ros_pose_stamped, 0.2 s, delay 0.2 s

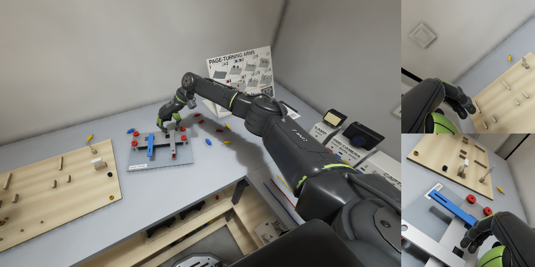R 610 -108 85, -5 1 -100, 21 98 0, 31, tips 16 24 125, 23 70 126, 7 70 125, -10 40 66, -21 39 60. L 427 418 342, 1 0 -100, -100 -1 -1, 33, tips 15 -23 124, 24 -70 125, 6 -71 125, -10 -40 66, -21 -39 60. Base. Head -23 46. Camera 97 -30 573, 64 -27 -72, -39 -92 0
right_pose: {position: {x: 0.6095, y: -0.1078, z: 0.0847}, orientation: {x: -0.105, y: -0.994, z: -0.005, w: 0.024}}
right_gripper: {position: 0.0309}
right_thumb: {thumb_x: 0.0155, thumb_y: 0.0238, thumb_z: 0.1246}
right_index: {index_x: 0.0234, index_y: 0.0698, index_z: 0.1255}
right_middle: {middle_x: 0.0068, middle_y: 0.0695, middle_z: 0.1254}
right_ring: {ring_x: -0.0100, ring_y: 0.0404, ring_z: 0.0659}
right_little: {little_x: -0.0215, little_y: 0.0388, little_z: 0.0596}
left_pose: {position: {x: 0.4268, y: 0.4178, z: 0.3417}, orientation: {x: -0.711, y: 0.703, z: -0.004, w: 0.001}}
left_gripper: {position: 0.0331}
left_thumb: {thumb_x: 0.0151, thumb_y: -0.0228, thumb_z: 0.1240}
left_index: {index_x: 0.0238, index_y: -0.0704, index_z: 0.1253}
left_middle: {middle_x: 0.0061, middle_y: -0.0714, middle_z: 0.1249}
left_ring: {ring_x: -0.0097, ring_y: -0.0403, ring_z: 0.0658}
left_little: {little_x: -0.0213, little_y: -0.0392, little_z: 0.0597}
base: {forward: 0.0000, left: 0.0000, turn_left: 0.000}
head: {pan: -0.400, tilt: 0.798}

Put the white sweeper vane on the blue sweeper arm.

right_pose: {position: {x: 0.6066, y: -0.1159, z: 0.0916}, orientation: {x: -0.179, y: -0.984, z: -0.005, w: 0.022}}
right_gripper: {position: 0.0305}
right_thumb: {thumb_x: 0.0154, thumb_y: 0.0234, thumb_z: 0.1248}
right_index: {index_x: 0.0235, index_y: 0.0692, index_z: 0.1255}
right_middle: {middle_x: 0.0068, middle_y: 0.0701, middle_z: 0.1255}
right_ring: {ring_x: -0.0100, ring_y: 0.0406, ring_z: 0.0658}
right_little: {little_x: -0.0209, little_y: 0.0388, little_z: 0.0594}
left_pose: {position: {x: 0.4267, y: 0.4180, z: 0.3417}, orientation: {x: -0.711, y: 0.703, z: -0.004, w: 0.002}}
left_gripper: {position: 0.0333}
left_thumb: {thumb_x: 0.0152, thumb_y: -0.0226, thumb_z: 0.1240}
left_index: {index_x: 0.0238, index_y: -0.0712, index_z: 0.1256}
left_middle: {middle_x: 0.0061, middle_y: -0.0713, middle_z: 0.1250}
left_ring: {ring_x: -0.0098, ring_y: -0.0403, ring_z: 0.0655}
left_little: {little_x: -0.0210, little_y: -0.0391, little_z: 0.0599}
base: {forward: 0.0000, left: 0.0002, turn_left: 0.000}
